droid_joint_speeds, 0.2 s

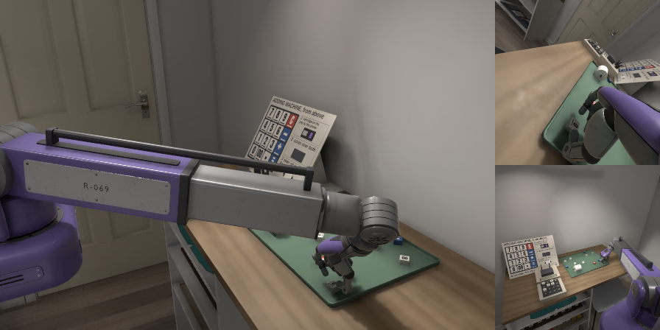R joints 32 81 204 33 -98 -126, 621 -249 23, 9 0 -100, -3 100 0, 15, tips 17 24 104, 17 71 106, 6 36 86, -8 31 78, -18 32 70. Torso joints 695. Base. Camera 163 -818 558, 40 85 -34, 90 -44 -4

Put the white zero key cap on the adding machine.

[-0.01, -0.06, 0.021, 0.00, 0.06, -0.03, 0.91, 0.000, 0.022, 0.000, 0.000, -0.015, -0.005, 0.000, 0.000, 0.000, 0.000, 0.000, 0.000, 0.000, 0.000, 0.000, 0.000, 0.000, 0.000, 0.00]
